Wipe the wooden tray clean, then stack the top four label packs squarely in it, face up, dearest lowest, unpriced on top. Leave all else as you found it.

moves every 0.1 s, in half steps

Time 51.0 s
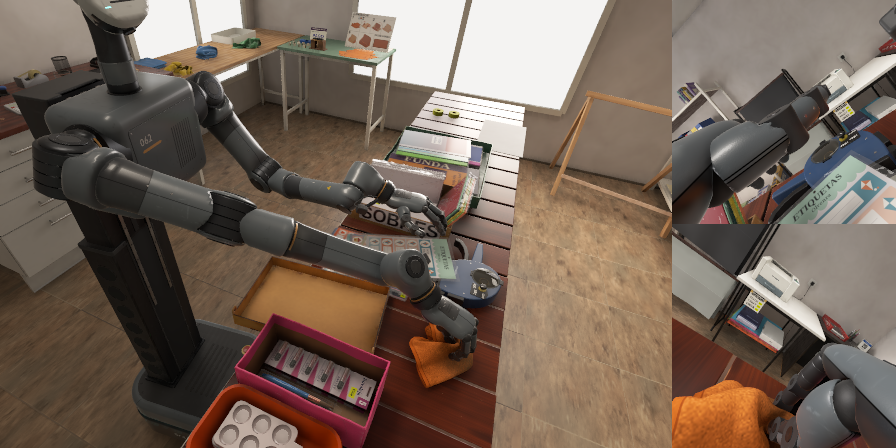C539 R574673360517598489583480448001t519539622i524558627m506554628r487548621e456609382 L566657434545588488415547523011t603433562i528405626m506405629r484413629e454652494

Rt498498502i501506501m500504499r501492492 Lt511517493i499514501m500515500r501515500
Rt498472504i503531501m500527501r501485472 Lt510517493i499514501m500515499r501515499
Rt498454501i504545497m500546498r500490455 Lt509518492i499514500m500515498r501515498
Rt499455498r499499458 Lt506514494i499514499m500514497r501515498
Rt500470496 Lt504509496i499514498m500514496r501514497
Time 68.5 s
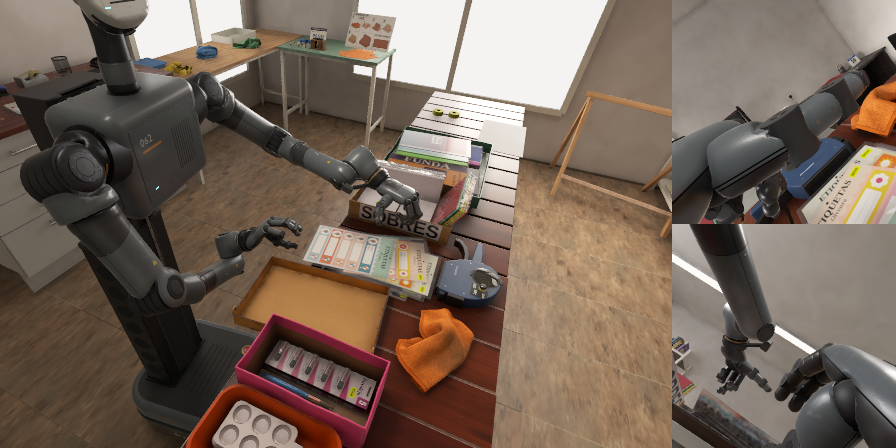C539 R478675447595518476517402496042t517517623i526576625m506576625r487540567e412658379 L558657440537588472430547553000t618460551i523467579m506460607r487462559e458640527

R503500501t500503500i500497500m500497500 L500500500500500500500
R521502498t500505500i500495500m500495500e495502504
R539504494500502500500m500495500e494504510
R544506490t500504500i500495500m500495500e503502510
R541504489500502500500t500503500i500495500m500495500 L500502500
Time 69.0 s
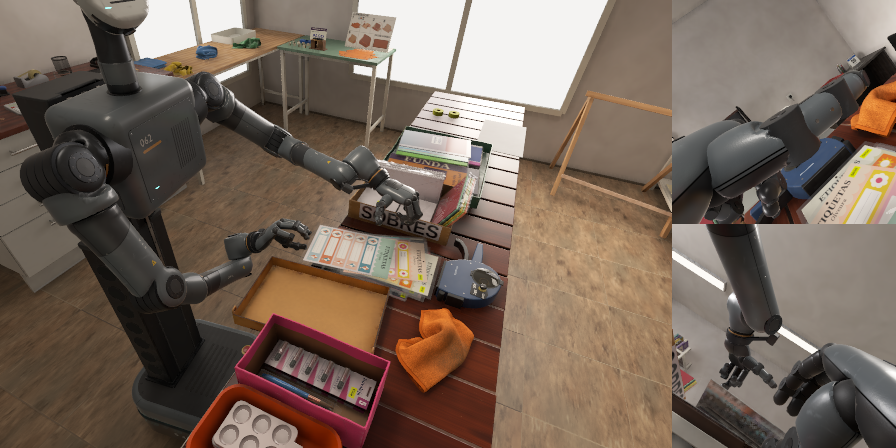C539 R486676446595518475517402496031t517522623i526570625m506570625r487540567e412659380 L558657441537588472430547553000t618460551i523467579m506460607r487462559e458640527

R539502490t500503500i500495500m500495500
R531500491t500503500i500495500m500495500
R518500496t500503500i500495500m500495500
Rt500504500i500495500m500495500
Rt500504500i499495500m500495500
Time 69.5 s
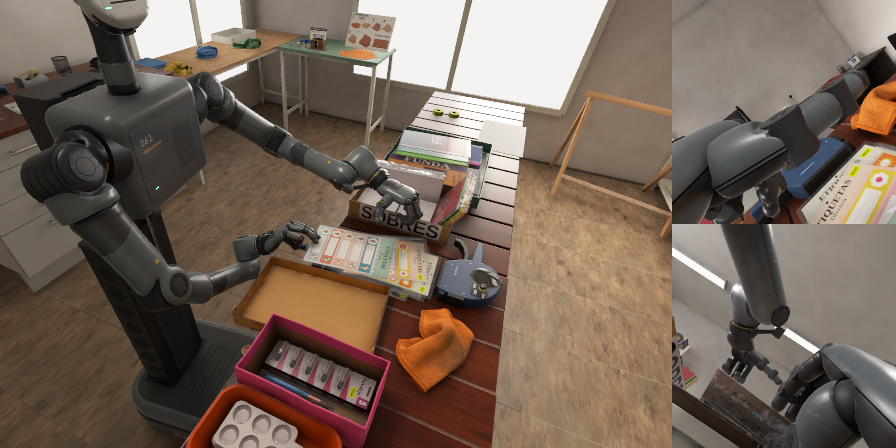C539 R492676445595518475517402496019t517527623i525563625m506562625r487540567e414658381 L558657441537588472430547553000t618460551i523467579m506460607r487462559e458640527

Rt500504500i499495500m500494500
Rt500504500i499494500m500494500
Rt500504500i499494500m500494500
Rt500504501i499494500m500494500
R500496500t500504500i499494499m500495499
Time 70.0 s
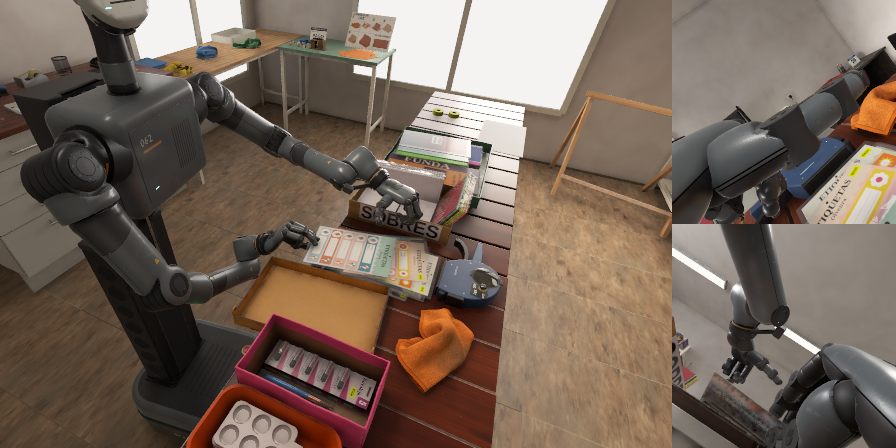C539 R492676445595518475517402496005t517532624i524554625m506554625r487540567e414658381 L558657441537588472430547553000t618460551i523467579m506460607r487462559e458640527

R498486501501500497500t500505500
R494476501t500506500i500498500m500498500
R492468502499500498500t500506500
R492460502498500496500t500506498i500497499m500497499
R490450503499500494500t502518492i499490495m500491494r500500498
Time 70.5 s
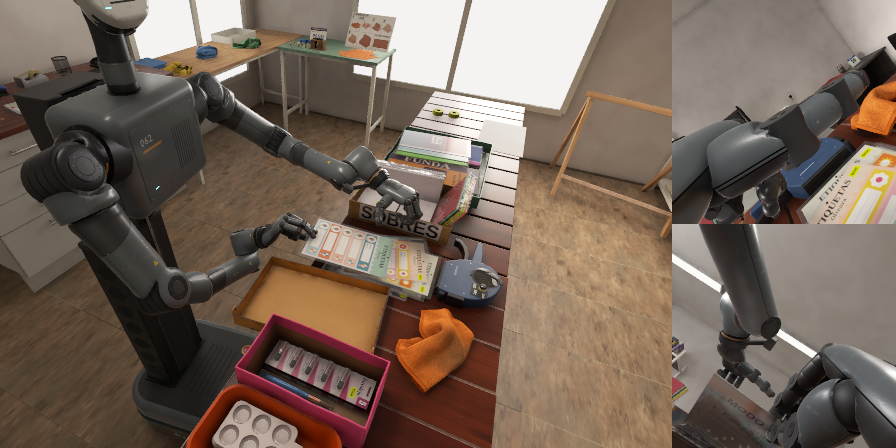C539 R490668445595515475515401496000t517537624i524552625m506552625r487540567e415657378 L558657441537588472430547553000t618460551i523467579m506460607r487462559e458640527

R487444504498500492500t504528486i499484492m500485490r500500497
R485438505497500490500t504530485i499484492m500485490
R481432502497500490500i499484492r500500497
R479438488497500493500i499483492r500500497
R474446473497502495500m500485492
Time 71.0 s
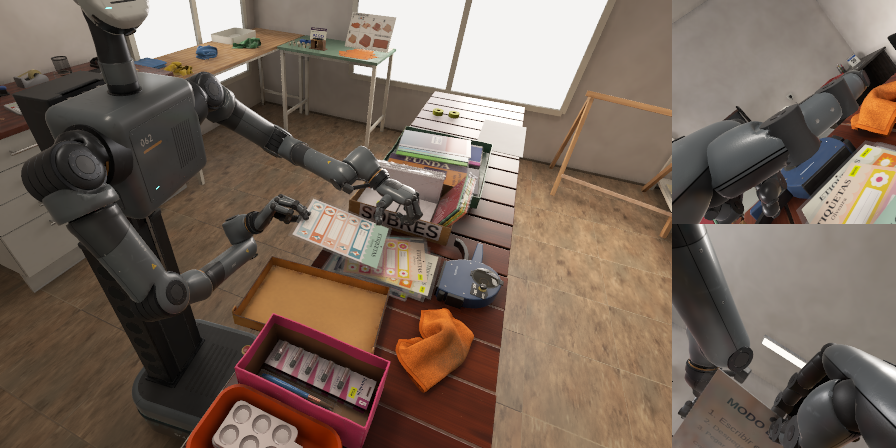C539 R485651444596509474508400498000t517539623i524551624m506550623r487540562e417655372 L558657441537588472430547553000t618460551i523467579m506460607r487462559e458640527

R467454449499502494500r500500497e495484444
R462462430500502496500e483482428
R458468418498504496500e454488424
R456468414498506496500t505529486r500501498e444486425
R456468414
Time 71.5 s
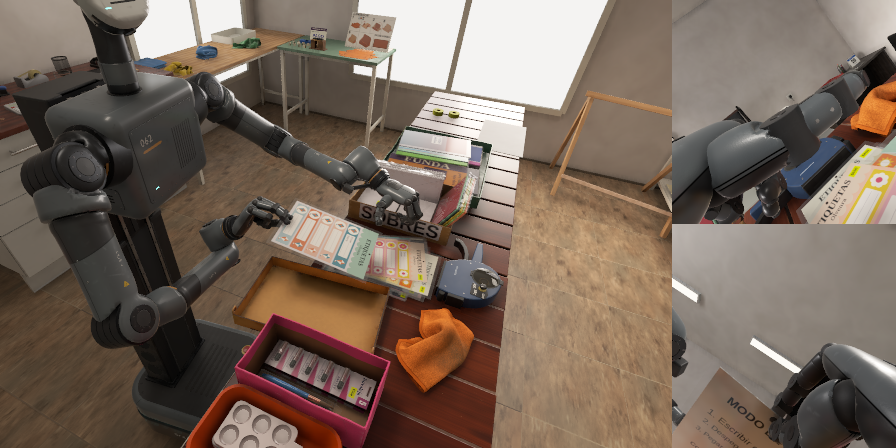C539 R475641424596506471506400498000t517539623i524551624m506550624r487541559e408651354 L558657441537588472430547553000t618460551i523467579m506460607r487462559e458640527

R459470415500504496500
R464474413500506496500m500486491r500501498
R470480410
R475484408499506498500e440450436
R479488406499506498500e436444442
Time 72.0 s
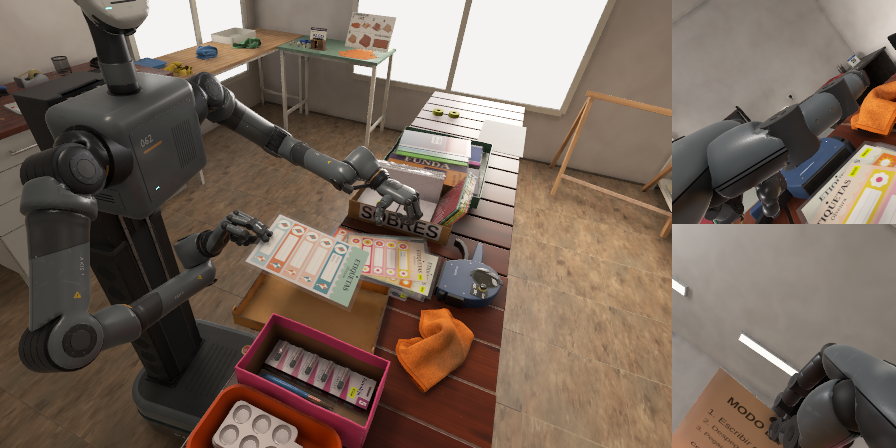C539 R467635399595505468505400498000t517539623i524551624m506550624r487542557e395639334 L558657441537588472430547553000t618460551i523467579m506460607r487462559e458640527

R482492404500506500500e445436446
R489496403500506500500e456428450
R493500399500506500500e459424457
R495502398503506501500e461424466
R494502401503506501500e465426473
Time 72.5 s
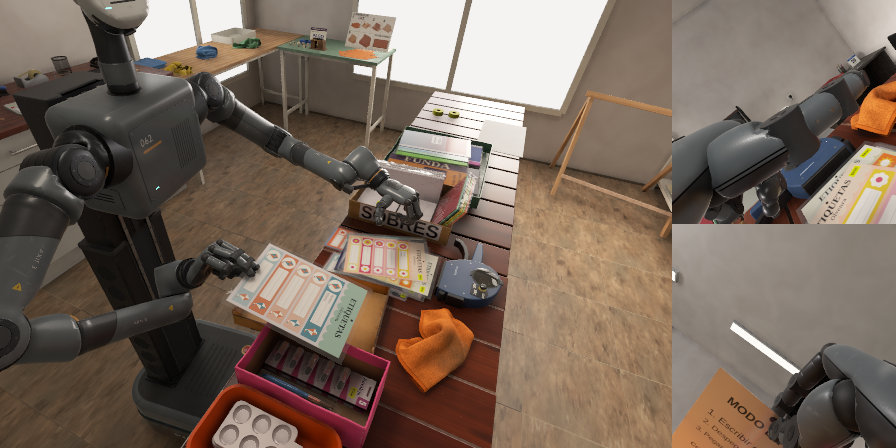C539 R464635373593506464506400497000t517539623i524551624m506550624r487542557e382619321 L558657441537588472430547553000t618460551i523467579m506460607r487462559e458640527

R494502401501506502500
R495502398501508502500
R494502405
R496500442500504500500
R499500480
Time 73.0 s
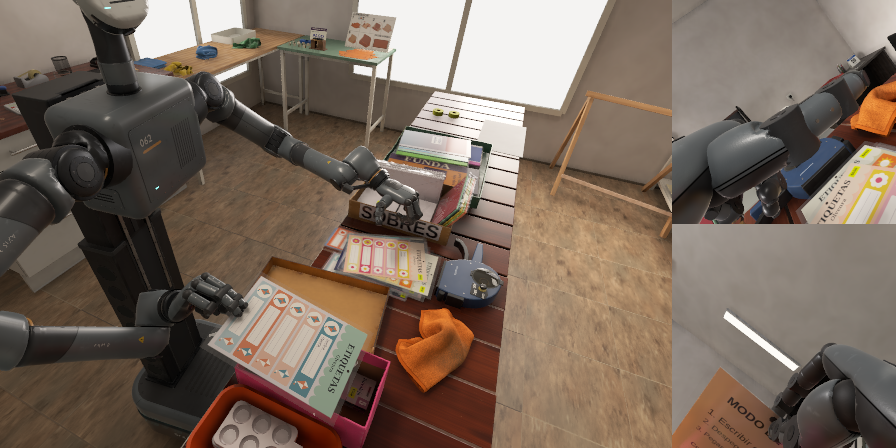C539 R463635352592507461507400497000t517539623i524551624m506550624r487542557e375602317 L558657440537588472430547554000t618460551i523467579m506460607r487462559e458640527

hold
R501500502500502500500
R501504502 L504500498500498500500
R500528500 L522510485500486500500
R501552497 L543520470500472500500
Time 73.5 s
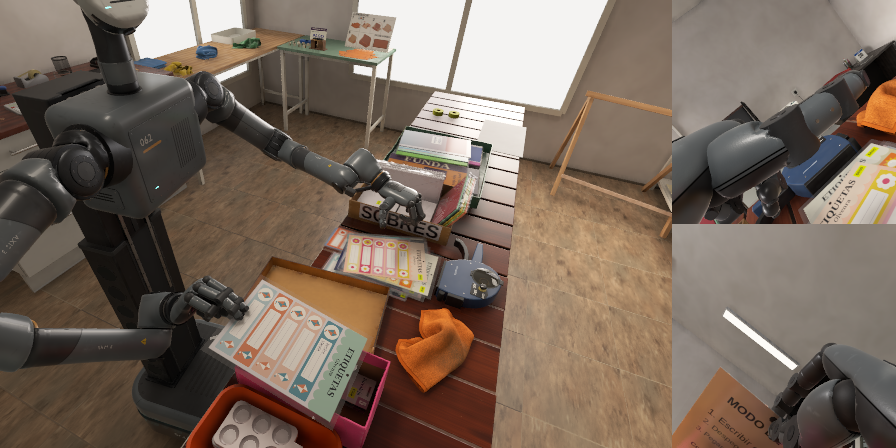C539 R463639352592507460507400497000t517539623i524551624m506550624r487542557e375604317 L561659439539588474426547548000t618460551i523467579m506460607r487462559e458642524

R503562496 L554528460499466498500
R503560496 L553528459499466498500
R501552497e512534507 L552528461499466498500
R500540500e512526507 L550528465501466497500
R500534500e510522506 L541532469501470497500
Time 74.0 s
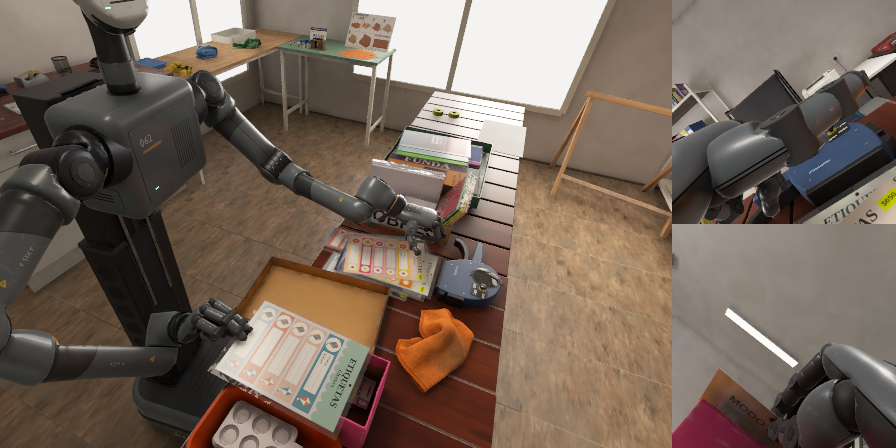C539 R464653351592507460506400497000t517538623i524551624m506550624r487542557e378614320 L575667430545588487415547524000t618460551i523467579m506460607r487462559e461647497

R500530500 L532534474500476500500e517482443
R500518500 L519540484e517484476
L511538495501496497500e507492492
L503538501
L500528500
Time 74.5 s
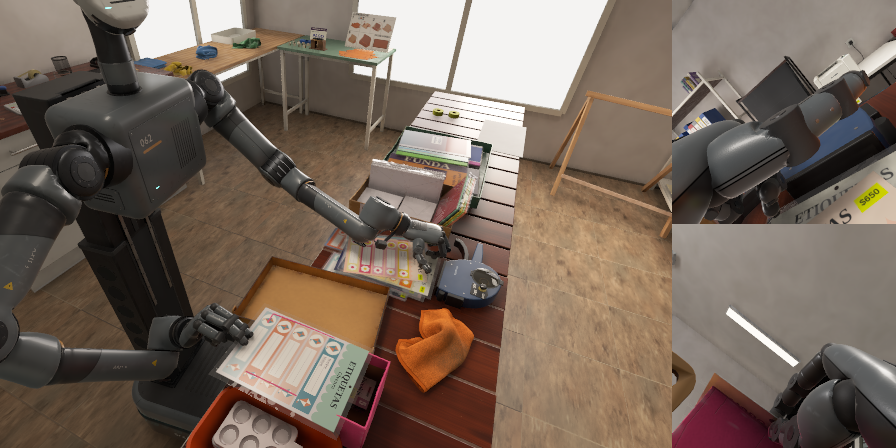C539 R464656351592507460506400497000t517538623i524550624m506550624r487542557e379617321 L579677427546588492413547517000t618460551i523467579m506460607r487462559e464644489

L499522498
L500516500
hold
Lm500501502
hold
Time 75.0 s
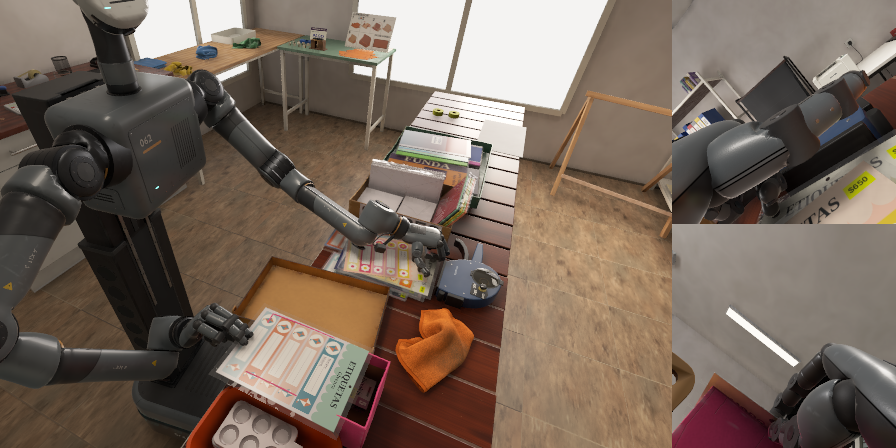C539 R464656351592507460506400497000t517538623i524550624m506550624r487542557e379617321 L579679427546588491414547517000t618460551i523467579m506460607r487462559e464644488

hold
Lm500501502
hold
Rt502515495i499491496m500492496 Lm500500501
Rt500501500i500499500m500499500 L496504502m500499500
Rt500499500i500501500m500501500 L488502499m500499499
R500502500t500499500i500502500m500502500 L477502498m500499498
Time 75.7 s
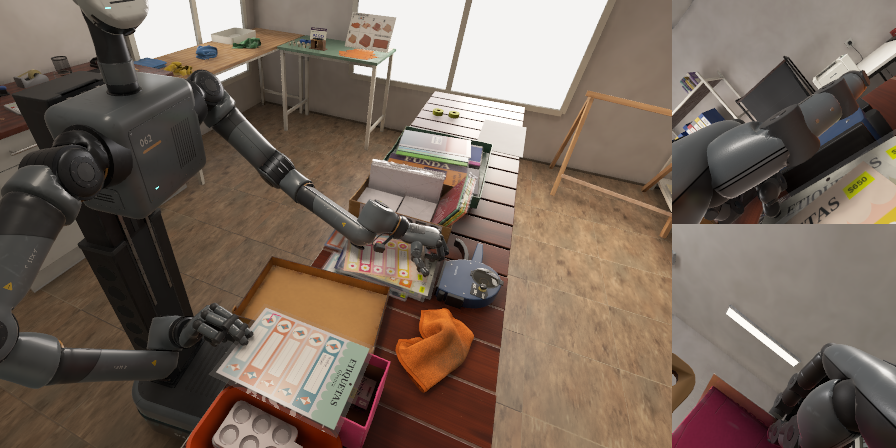C539 R464656351592507460506400497000t516536624i524551625m506551625r487542557e379617321 L578678427546588491414547517000t618460551i523467579m506460608r487462559e463645489

Rt500499499i500502499m500502499 L467504496m500500498
Rt500498499i500502499m500502499 L462504496
Rt500492500i501510500m500511500r500499504 L460502495m500501500
Rt500487501i502519500m500519500r500499505 L458502496m500502501
R487500506t500483501i502519500m500520500r500500507 L460502495m500503501
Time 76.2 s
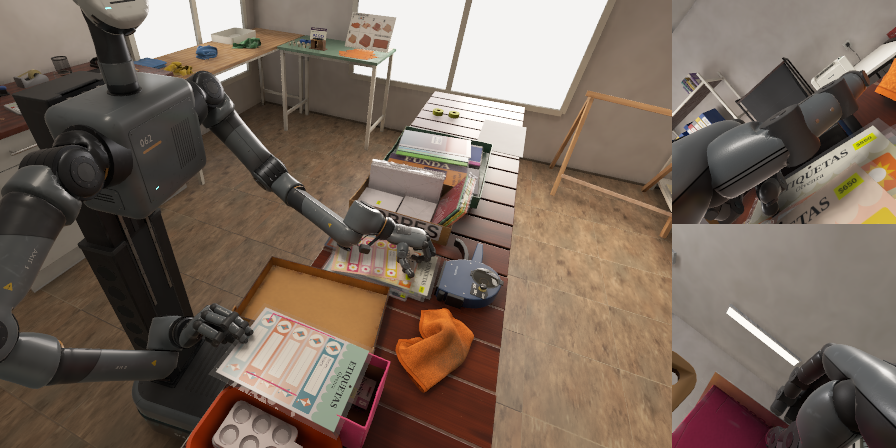C539 R464656351592507461507400497016t516529623i525562624m506562624r487541559e379617321 L568678426546588491414547517000t618460551i523467579m506460606r487462559e456650492

R468500516i501515500m500514500r500499506e475504503 L460502495m500504501
R458500527t500493500r500499505e464512508 L458504496m500503501
R462500541500498500500i500503501e466518512 L458506496m500502502
R480498559501496502500e480526514 L458506496m500500502
R503500581502494504500 L460508495m500498501
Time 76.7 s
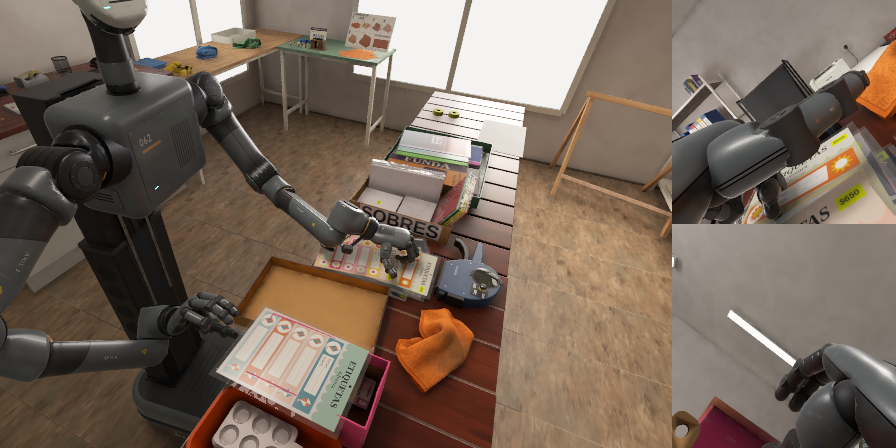C539 R455656360592508462507400496042t516517624i526576625m506576624r487540566e372621323 L557677424547588491414547517000t618460551i523467579m506462608r487462559e450655495

R519500595500492504500 L460508495m500497500e477514513
R523498602499492503500 L460508495m500496499
R523498602502492504500 L472494498m500497498
R521498603502490504500 L493472499m500500497
R521498603500490504500 L512452506500502500500m500502499
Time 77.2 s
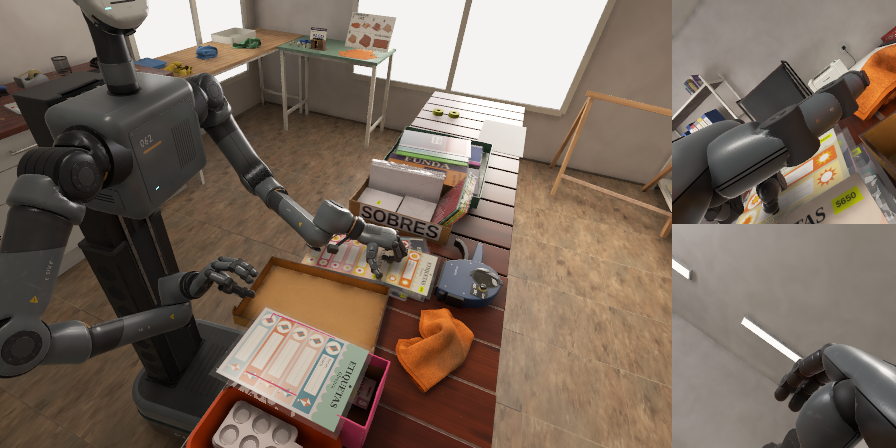C539 R460655387594511468511401496042t516517624i526576625m506576624r487540566e378637331 L549675423546588492413547517000t618460551i523467579m506457606r487462559e446657497

R523500602500490504500 L518450514500506500500m500503501
R522500605502490504500e538552551 L518456524500516500500
R521498603502490504500e540550554 L518460538501526502500
R521500603501490506500e536548560 L519464549501534502500
R520504606501490506500e532546567 L518466551500538500500
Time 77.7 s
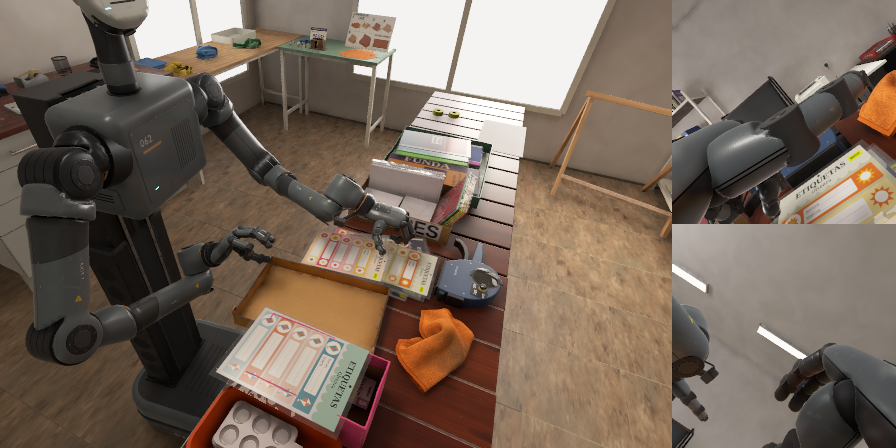C539 R466655415596515475515401496042t516517624i526576625m506576624r487540566e387651346 L554664430544589484418546532000t618460551i523467579m506460607r487462559e451653508

R519512600502492504500e532540571 L519466553498538501500
R518522587502494504500 L520468550499538503500
R514536575503498505500 L515476540500530500500
R512548561501502506500 L507488519500514500500
R510558548500506504500
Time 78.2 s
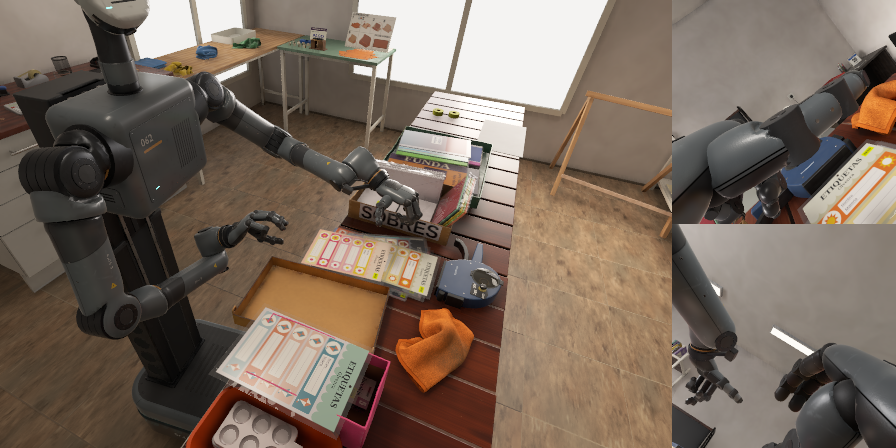C539 R470663438596519478518402496042t516517624i526576625m506576624r487540566e393661366 L558657441538588472430547553000t618460551i523467579m506460607r487462559e458640527

R511568541502508504500
R518562529502508504500 L500500500
R531542509499504498500
R532524498498500496500
R518510496
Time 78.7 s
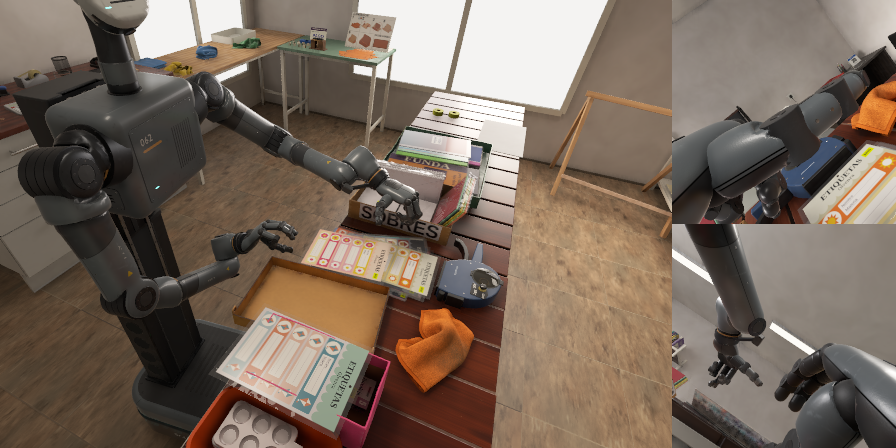C539 R476676444595518473517402495042t516517624i526576625m506576624r487540566e396663379 L558657441538588472430547553000t618460551i523467579m506460607r487462559e458640527

hold
hold
hold
R500500500
R504502498t501504500i500496500m500498501
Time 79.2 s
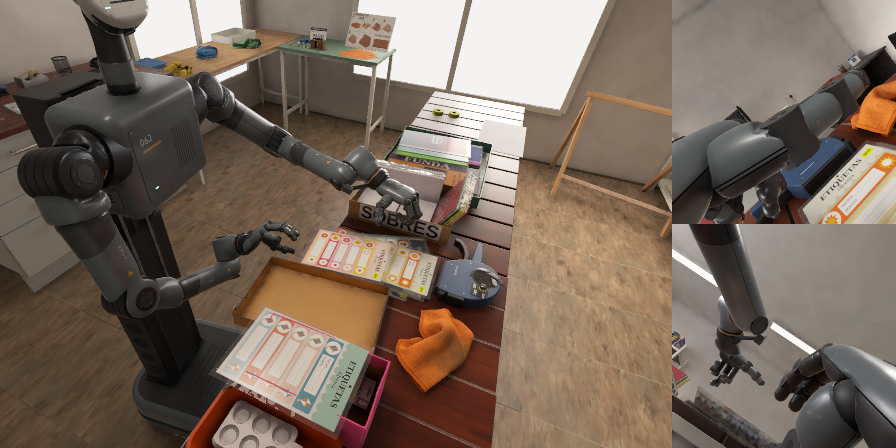C539 R477676444595518473517402495042t516517624i526576625m506576624r487540566e396663379 L558657441538588472430547553000t618460551i523467579m506460607r487462559e458640527

R518502500500502500500t501506500i499494500m500496501
R532502502m500495500
R539504503500504500500t500505500i499494500m500494500
R538504501500504500500t500504500i499494500m500494500
R537502498t500504500i499494500m500495500
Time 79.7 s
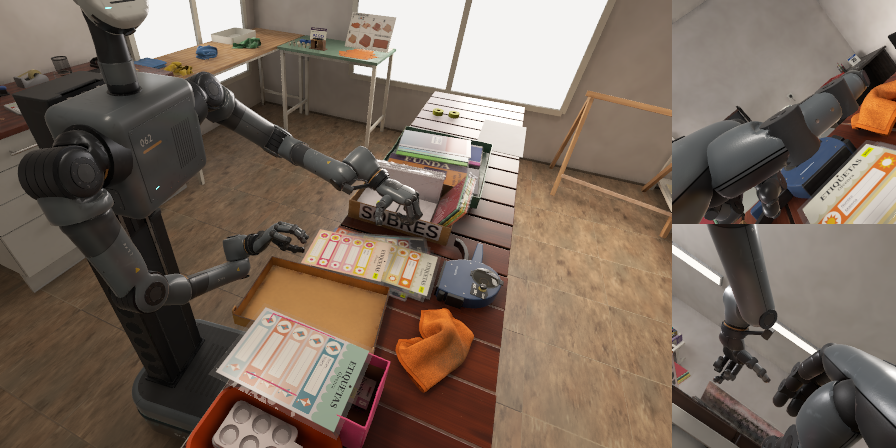C539 R485677444594518470517402495028t517524624i525568625m506569625r487540566e400663383 L558657441538588472430547553000t618460551i523467579m506460607r487462559e458640527

R531502496t500504500i499494500m500494500
R528500493t500504500i499493500m500494500
R525498492500502500500t500504500i499493500m500495500
R513500496t500505500i499493500m500494500
Rt500505500i499493500m500494500
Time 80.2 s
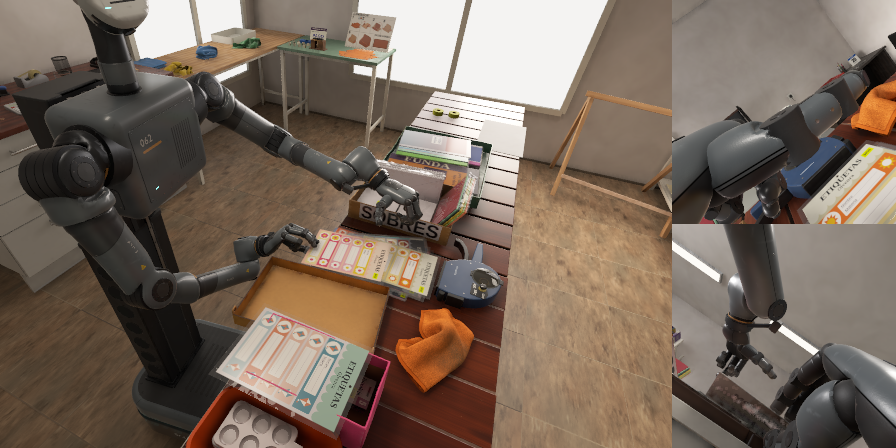C539 R492677443594517470516402495013t517530624i524558625m506561625r487540566e404662385 L558657441538588472430547553000t618460551i523467579m506460607r487462559e458640527

R500500500t500505500i499493500m500494500
Rt500505500m500494500
Rt500505500i500497499m500494500
R498498501t500505500
R496488502t500506498i499494498m500497498
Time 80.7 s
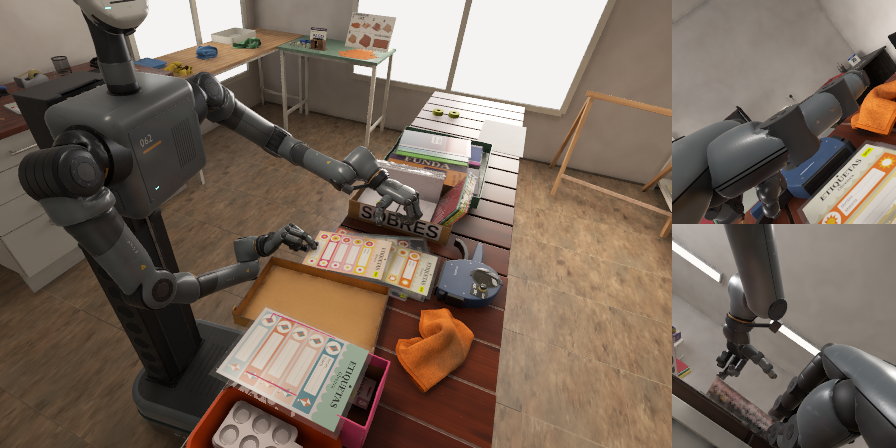C539 R492677443594517470517402495000t517535624i524551625m506552625r487540566e404662384 L558657441538588472430547553000t618460551i523467579m506460607r487462559e458640527

R494474501499500498500t502519492i499489496m500493495r500501498
R492464502t504530485i499484493m500488492r500500497
R492458502498500496500t505533484i499483492m500488493
R489448505499500494500i499482491m500488493r500500497
R485438505497500490500i498481491r500500497
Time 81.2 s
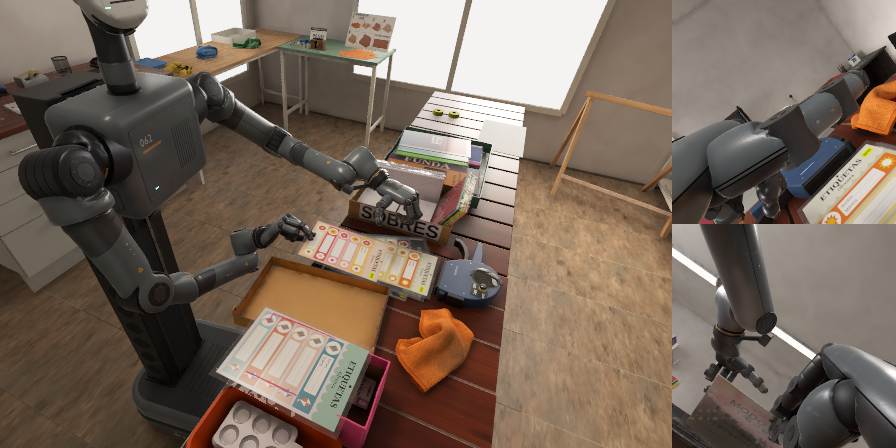C539 R489667443594515470514401495000t517538623i524550625m506550623r487540563e404662381 L558657441538588472430547553000t618460551i523467579m506460607r487462559e458640527

R482432504496500491500
R480430501496500491500r500500497
R476434483498500492500
R470444461498500492500
R462454436r500501498
